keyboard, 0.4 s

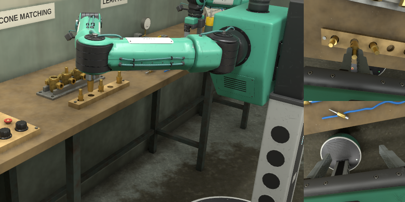R 217 512 1901, 0 100 0, 54 0 84, 110. L -201 561 1509, 1 100 0, 54 0 84, 12. Base. Camera 659, 2 40 92, 100 -6 0

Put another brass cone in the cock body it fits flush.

L> a29 r47 w49 x12
